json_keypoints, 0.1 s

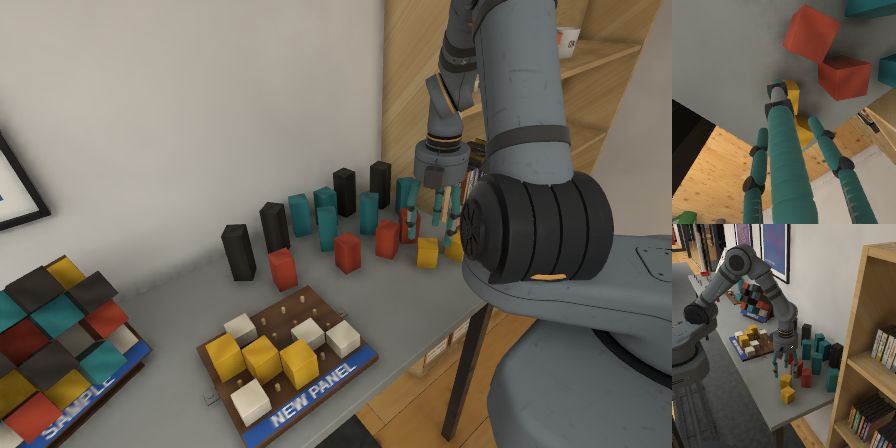R 451 -139 92, 0 0 -100, 100 -7 0, 72. Base. Camera 89 398 557, 65 -50 -57, -63 -77 -5
{"arm": {"points": [451.0, -138.5, 211.8, 405.2, -135.5, 91.8, 497.1, -141.7, 91.9]}, "base": [0.0, 0.0, 0.000]}

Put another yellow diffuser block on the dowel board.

{"arm": {"points": [451.0, -137.1, 203.8, 405.1, -134.1, 83.8, 497.1, -140.3, 83.9]}, "base": [-0.1, 0.0, 0.000]}
